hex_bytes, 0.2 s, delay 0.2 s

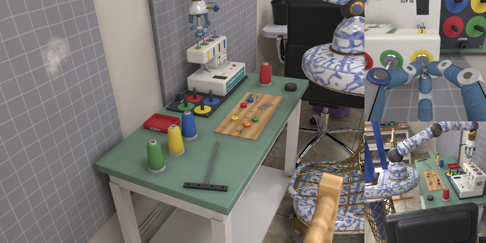R 38 439 1554, 0 100 -1, -87 0 -49, 8, tips 0 -12 146, 10 6 146, -11 6 146. Base. Camera 1470, -5 50 87, 100 10 0

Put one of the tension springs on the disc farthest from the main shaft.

7ED7FF823800800800FFF800800800800800800800800800800800800
